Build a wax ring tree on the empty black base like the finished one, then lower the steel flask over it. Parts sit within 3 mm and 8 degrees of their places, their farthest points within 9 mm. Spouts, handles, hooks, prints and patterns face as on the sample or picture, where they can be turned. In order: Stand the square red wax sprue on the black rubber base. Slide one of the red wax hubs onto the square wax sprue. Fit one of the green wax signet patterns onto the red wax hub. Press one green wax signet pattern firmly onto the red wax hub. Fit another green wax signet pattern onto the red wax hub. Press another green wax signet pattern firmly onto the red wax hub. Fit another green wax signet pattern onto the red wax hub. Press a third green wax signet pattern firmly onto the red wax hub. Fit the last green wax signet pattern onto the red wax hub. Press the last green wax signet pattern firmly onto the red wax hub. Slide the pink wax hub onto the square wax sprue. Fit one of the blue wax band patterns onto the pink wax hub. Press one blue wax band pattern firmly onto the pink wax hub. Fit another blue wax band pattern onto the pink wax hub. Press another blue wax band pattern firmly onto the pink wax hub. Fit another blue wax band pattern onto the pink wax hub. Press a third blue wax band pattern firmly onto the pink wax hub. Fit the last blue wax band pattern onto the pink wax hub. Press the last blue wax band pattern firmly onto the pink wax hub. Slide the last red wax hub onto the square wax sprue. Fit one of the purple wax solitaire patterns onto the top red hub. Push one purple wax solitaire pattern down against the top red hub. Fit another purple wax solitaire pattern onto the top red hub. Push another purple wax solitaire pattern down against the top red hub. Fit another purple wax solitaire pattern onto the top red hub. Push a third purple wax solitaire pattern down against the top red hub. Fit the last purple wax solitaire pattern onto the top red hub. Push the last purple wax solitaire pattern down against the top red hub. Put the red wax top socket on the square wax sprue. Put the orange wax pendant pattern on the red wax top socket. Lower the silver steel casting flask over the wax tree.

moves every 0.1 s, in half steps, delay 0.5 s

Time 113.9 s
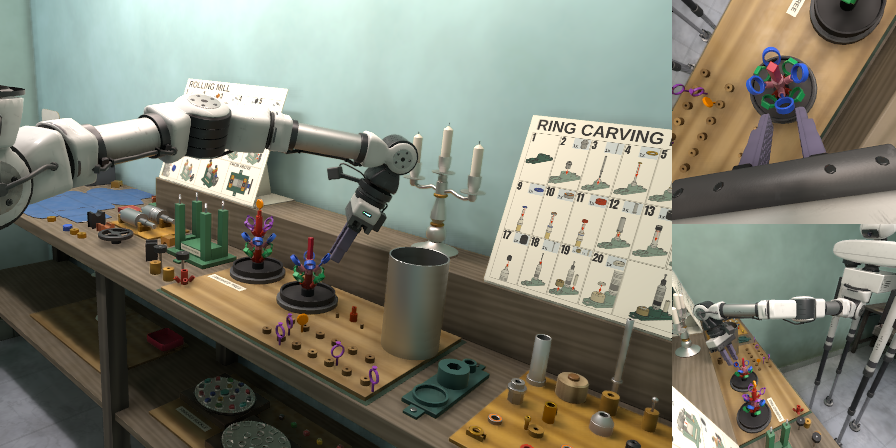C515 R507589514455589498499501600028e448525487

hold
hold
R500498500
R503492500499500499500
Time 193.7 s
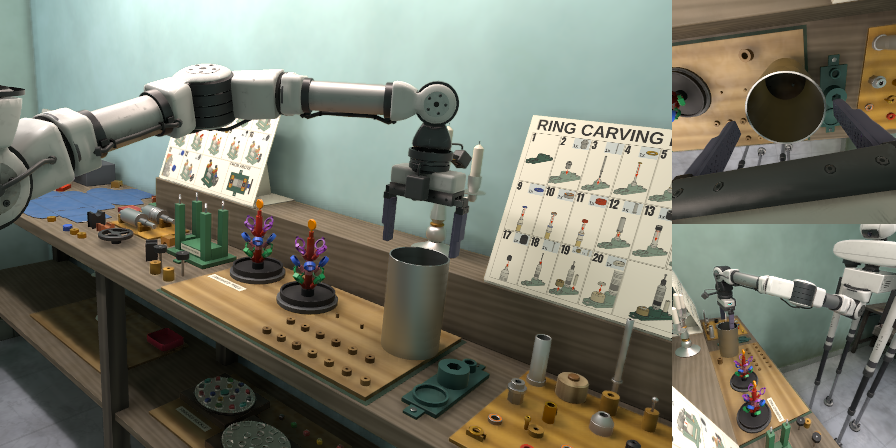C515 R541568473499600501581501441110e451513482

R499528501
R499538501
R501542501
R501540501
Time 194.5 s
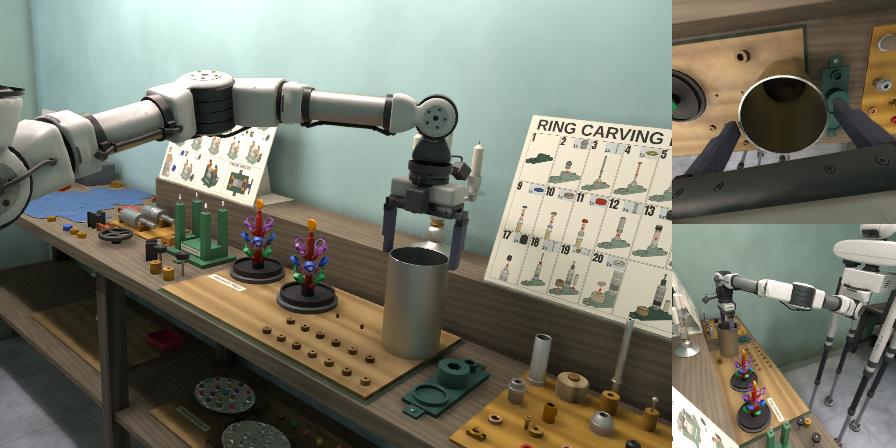C515 R541574473500600501581501441110e451515483

R500500500500500500480
hold
hold
hold
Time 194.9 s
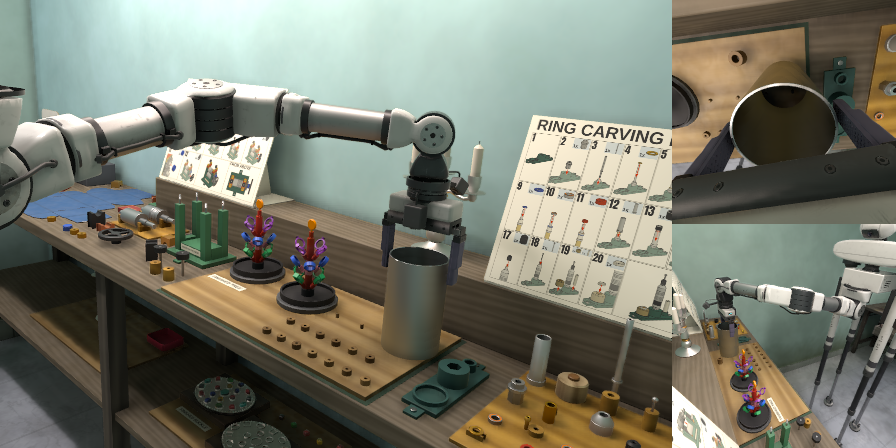C515 R541580473500600500581500441110e451518484

hold
hold
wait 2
R500482500
R499460501e497474494
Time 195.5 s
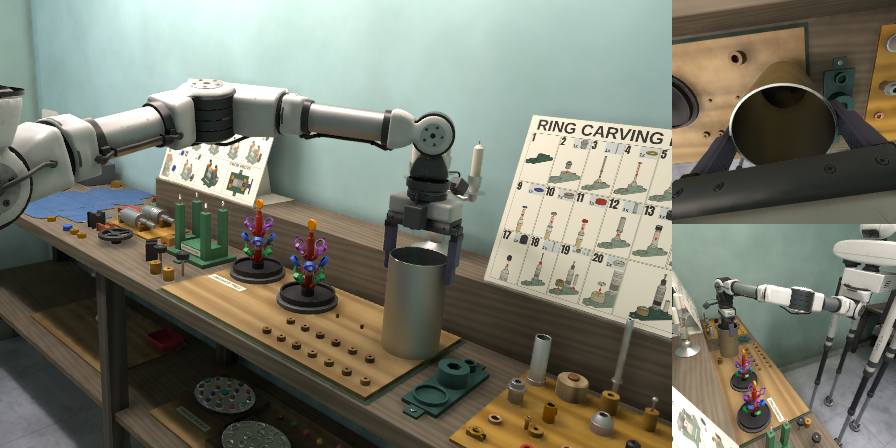C515 R541580473500600500581500441099e451518484

R488434510
R472414520501498499500
R457406536
R449406545500496500500
R445408549
R442408550500496500500
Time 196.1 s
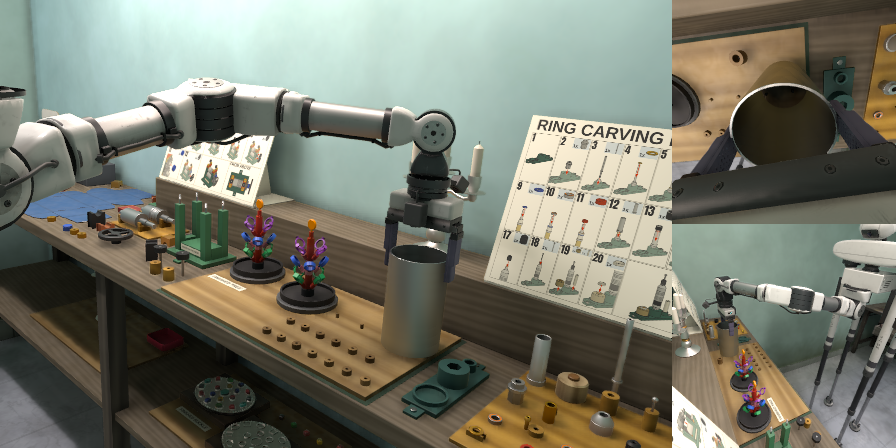C515 R541578473500600500581500441100e451517483

R439410552
R436414555500496500500
R432424560
R428436564501496499500
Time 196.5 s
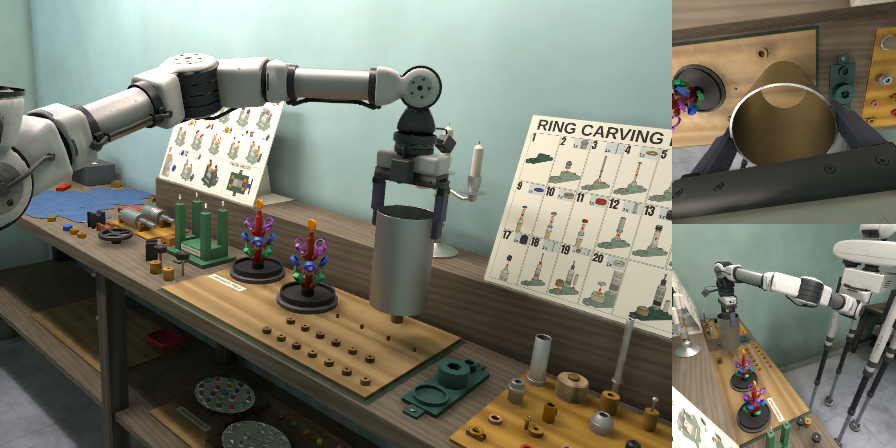C515 R534561480500600500582500442100e443508486

R421452568501496499500
R418466571500494500500e430484513
R424474566e438488510
R436478555500496500500e449492507
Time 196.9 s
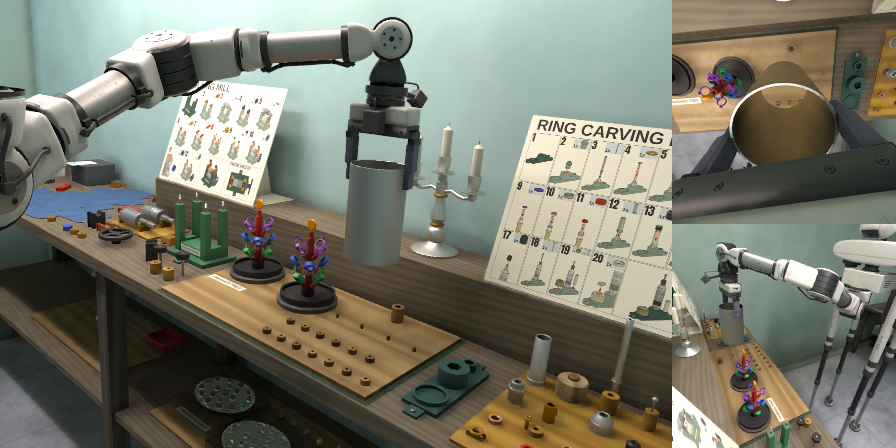C515 R521544491500600500583500444100e432500488

R456490538e465498505
R475500523e479502505
R489502509e492502503
Re497500500
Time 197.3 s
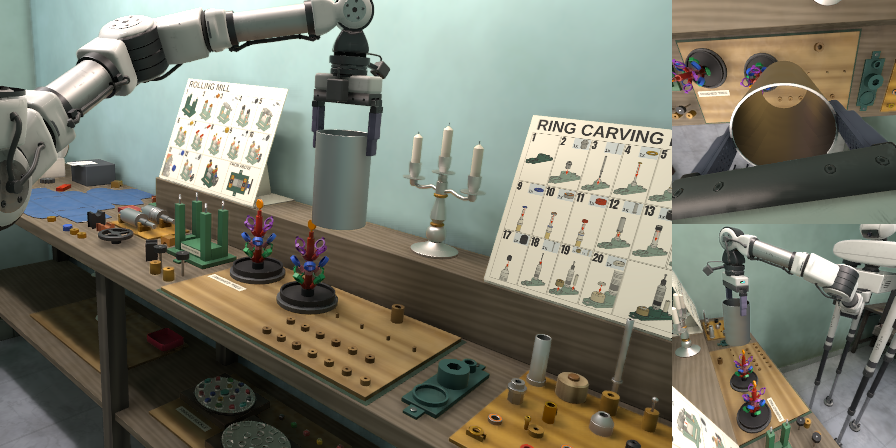C515 R506534505500600500585500447100e418496491

hold
hold
hold
hold
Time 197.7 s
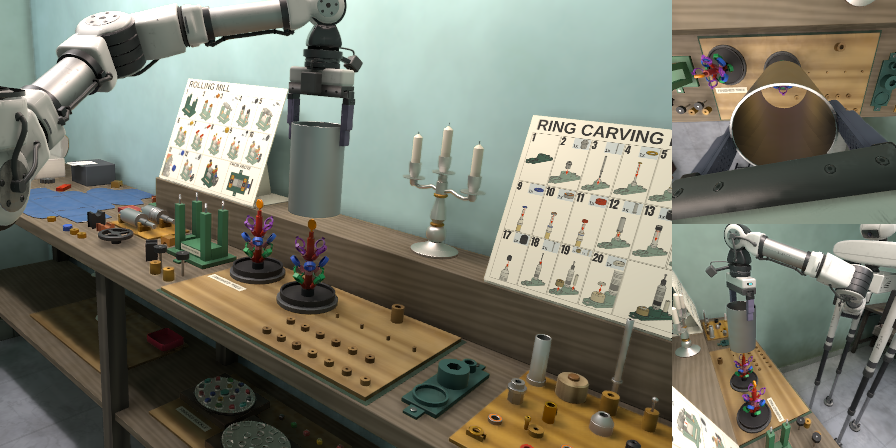C515 R496533514500600500586500448100e410495493

R500510500
R499528499
R499548499
R499558499
R499566499
R499566499
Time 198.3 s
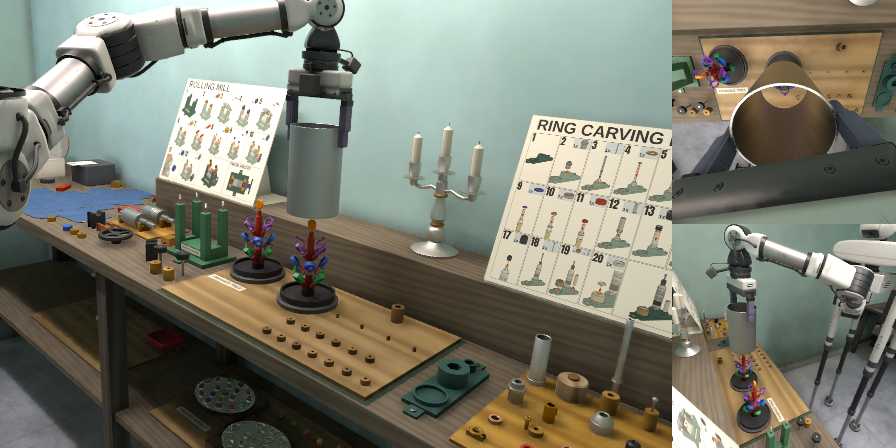C515 R495533514500600500586500448100e410496493

R499566499
R499566499
R499564499e496524510
R499562499e497522509
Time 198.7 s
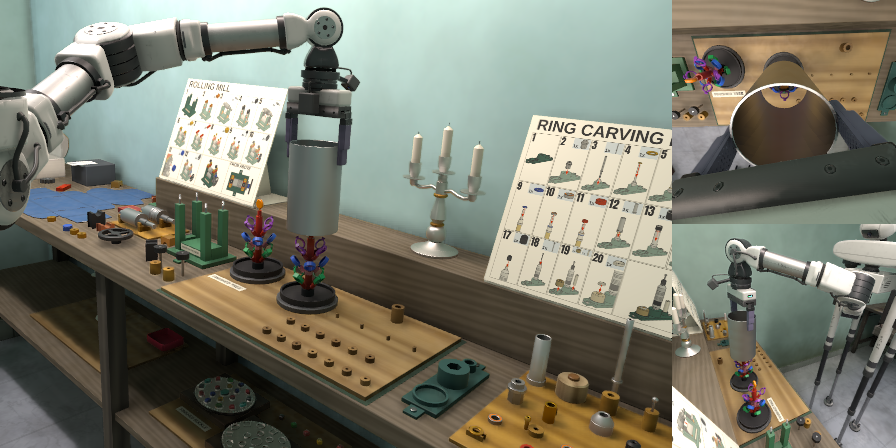C515 R495543514500600500586500448100e408500495

R499548499
R499534499
R499512499
hold
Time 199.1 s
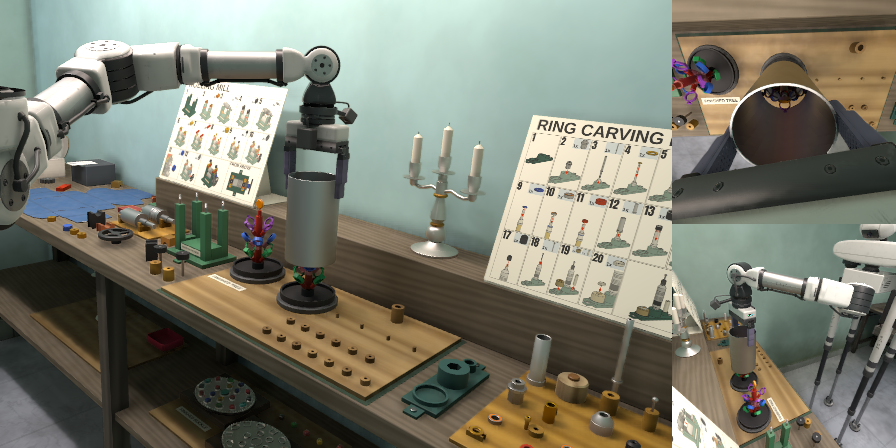C515 R496559514500600500586500448100e406507498

hold
hold
hold
hold
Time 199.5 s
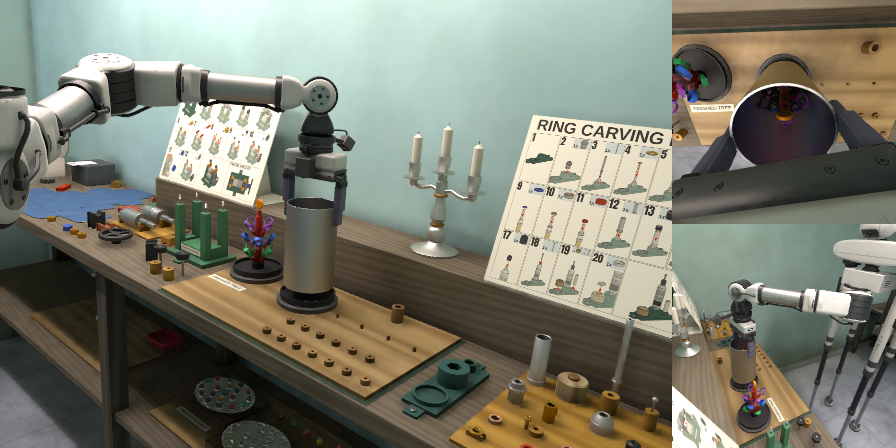C515 R495571514500600500586500448100e406511500

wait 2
R499496499
R499500499
R499504499
R500506500
R500506500
R501506499
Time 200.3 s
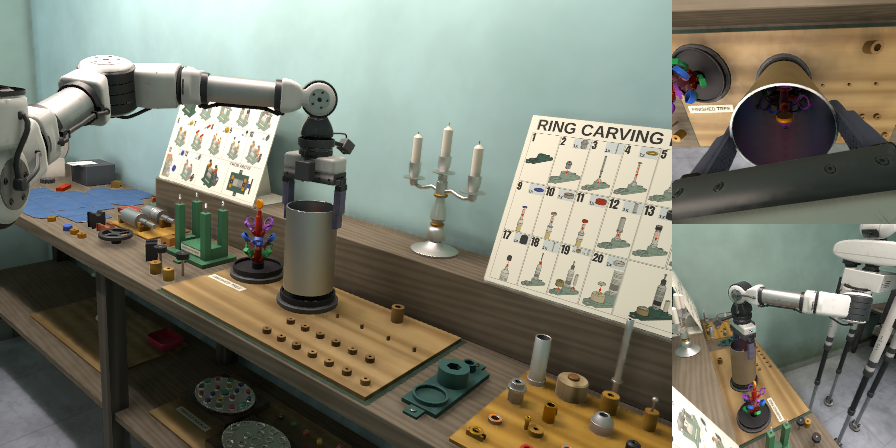C515 R495572514500600500586500448100e406512500

R499510499
R500516500500500500500
R500520500
R500524500
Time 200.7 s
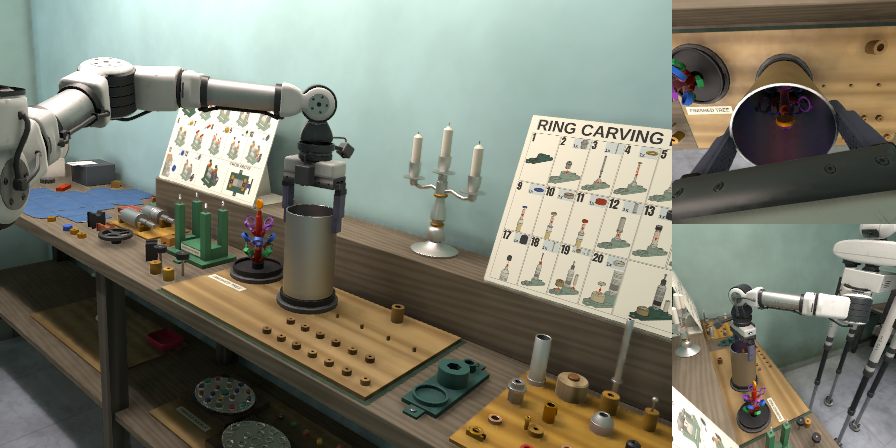C515 R495574514500600500586500448100e405513500

R500524500
R500518500
R500510500
R500500500
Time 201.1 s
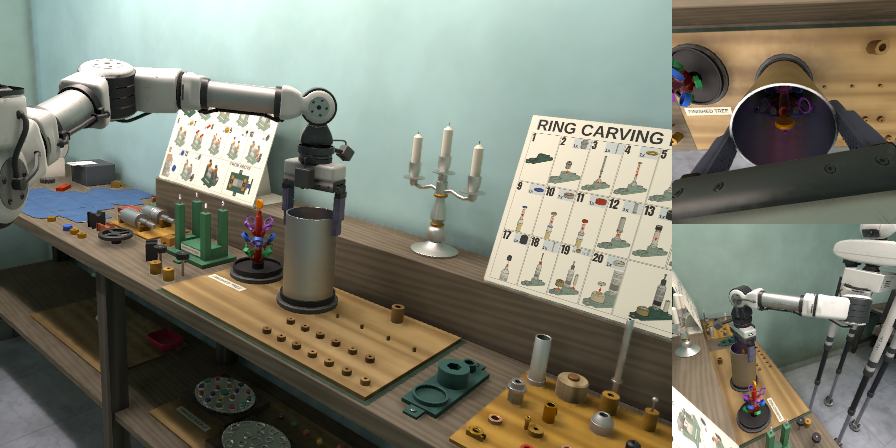C515 R495575514500600500586500448100e406514501

R500496500
R500492500
R500490500
hold
hold
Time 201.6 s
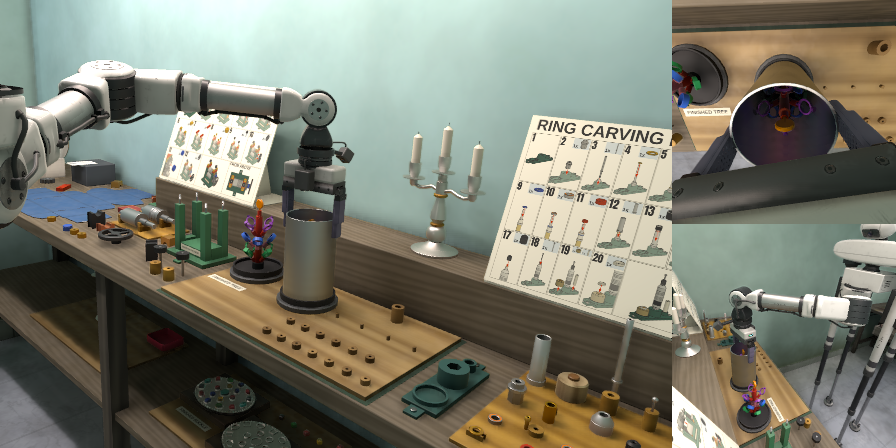C515 R495576514500600500586500448100e406514501

R500496500500500500510
R500496500500500500508
hold
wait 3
R499494499
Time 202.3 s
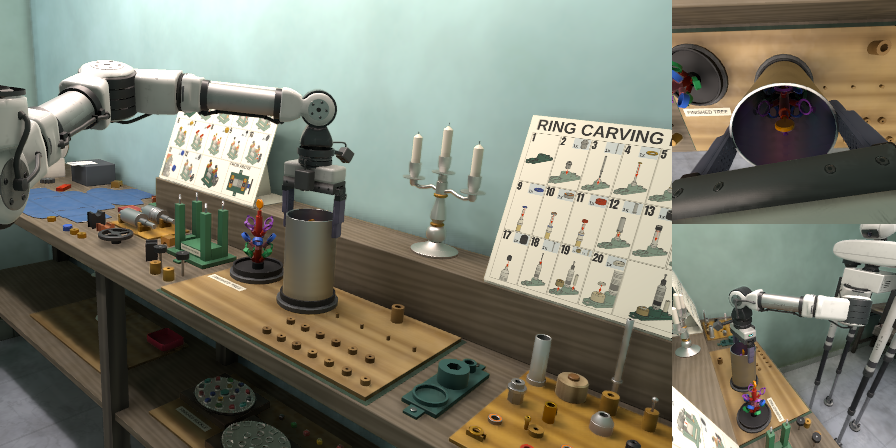C515 R495576514500600501586500448100e405514501

R499476499
R500454500
R501432499
R490428488
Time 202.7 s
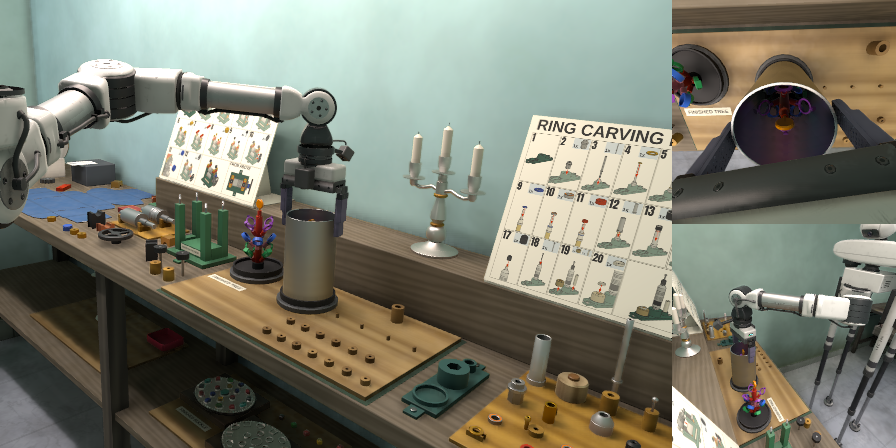C515 R495575514501600501586500448108e406514501

R471438467
R451456447
R436470434e435494499
R433478431e434504500
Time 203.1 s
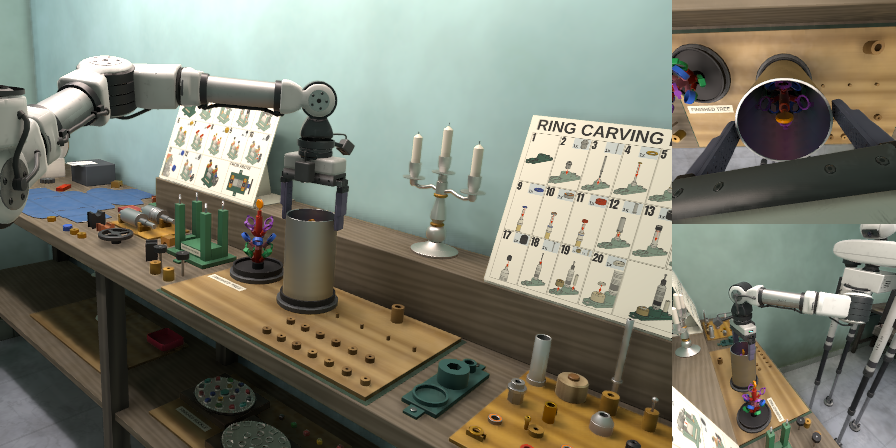C515 R495572514500600500586500448108e406511500

R438482435
R449486446
R464490460
R481494476
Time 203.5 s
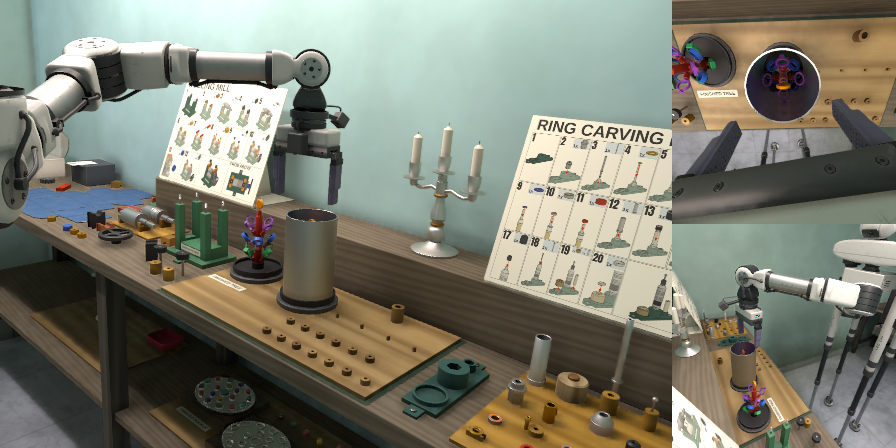C515 R490558508501600501586500448108e400505498

R493498490
hold
hold
hold
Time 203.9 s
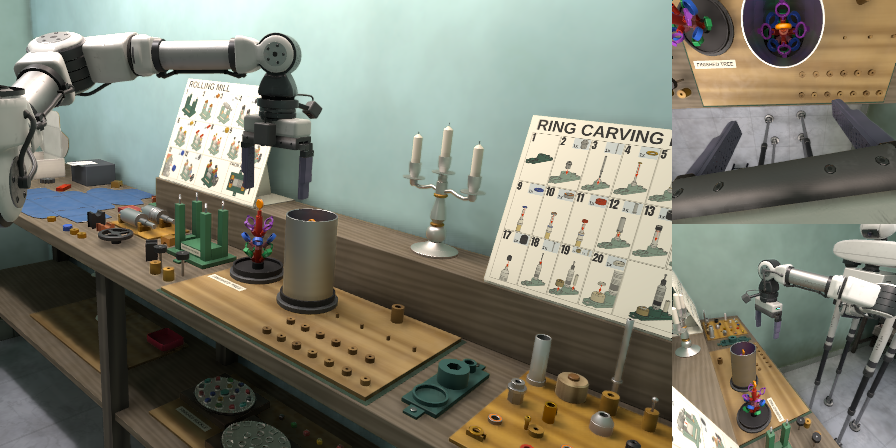C515 R478553495501600501586500448108e387504497

hold
hold
R501502501
hold
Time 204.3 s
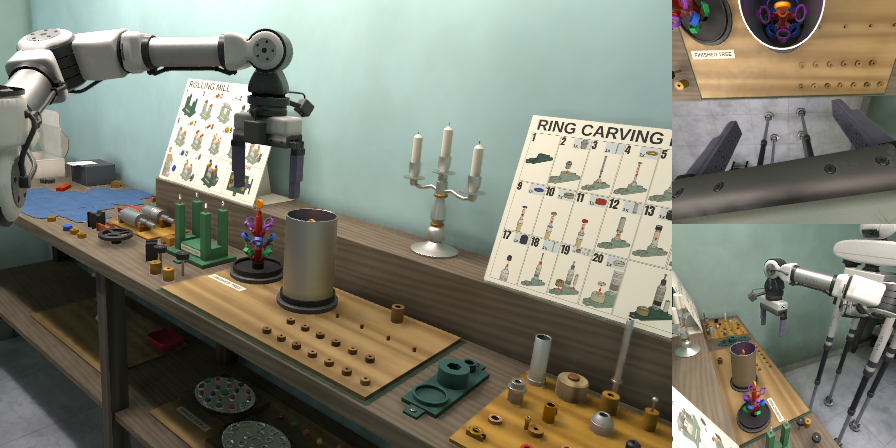C515 R475553492501600501586500448108e385503497

hold
hold
hold
hold
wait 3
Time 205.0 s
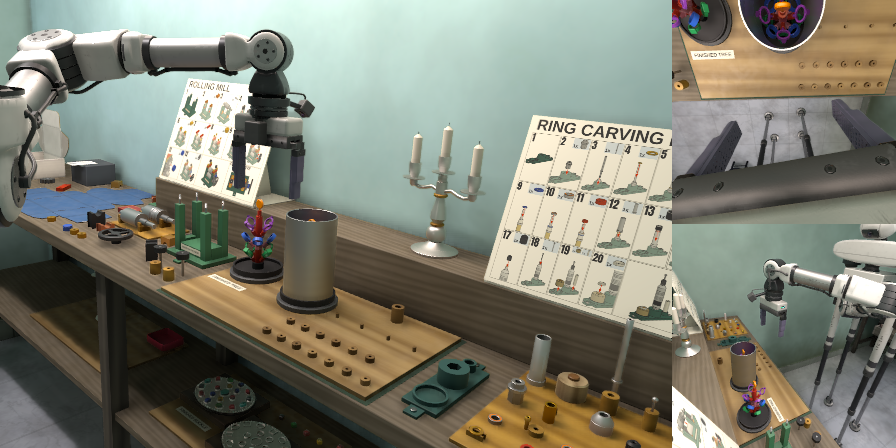C515 R475553492501600501586500448108e385503497

hold
hold
hold
hold
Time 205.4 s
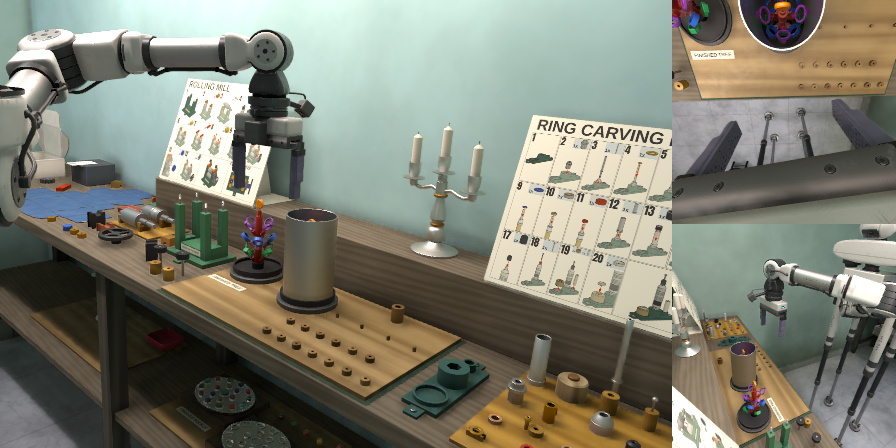C515 R475553492501600501586500448108e385503497

hold
hold
hold
hold
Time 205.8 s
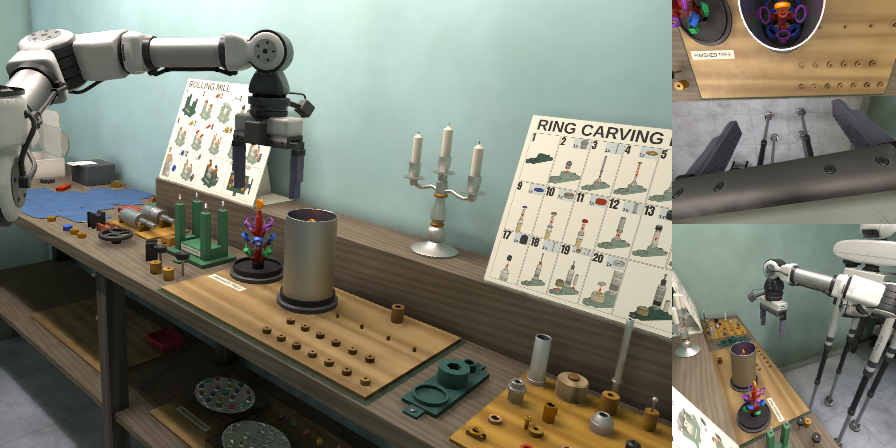C515 R475553492501600501586500448108e385503497

done
